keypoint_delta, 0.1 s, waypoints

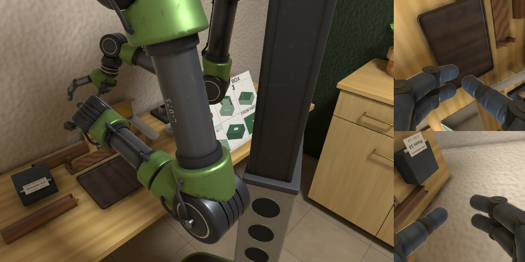R -417 460 868, -81 50 -30, -47 -87 -18, 23, tips 0 -21 145, 12 20 146, -12 20 146. L -287 510 700, -13 91 38, -32 -40 86, 4, tips 0 11 145, 12 -10 146, -12 -10 147. Base. Camera 794, 0 56 83, 100 0 0

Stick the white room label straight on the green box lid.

R501500501502504501498496500t500500500i500500500m500500500 L501500501501502495498498503t500500500i500499500m500500500 B514525513
